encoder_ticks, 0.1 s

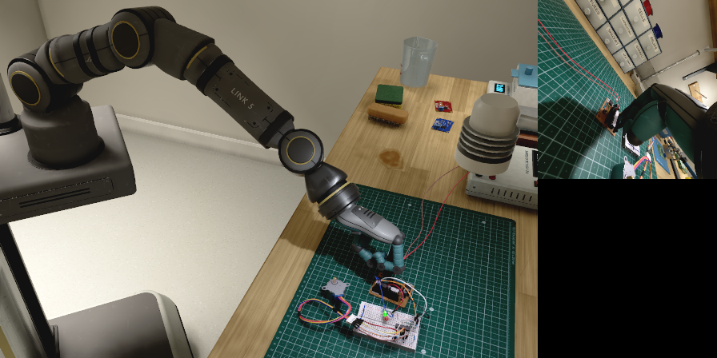R joints 44 58 -13 61 -34 10 36, 462 -551 32, 0 -35 -94, 57 -77 29, 0, tips 18 37 68, 15 41 105, 5 37 63. Torso joints 515. Camera 117 -951 559, 31 76 -58, 93 -38 0
2550,2709,1904,2746,1667,2159,2459,0,18,37,68,15,41,105,5,37,63,515

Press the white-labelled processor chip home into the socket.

2550,2714,1902,2744,1667,2155,2460,0,18,37,68,14,40,105,5,37,63,515
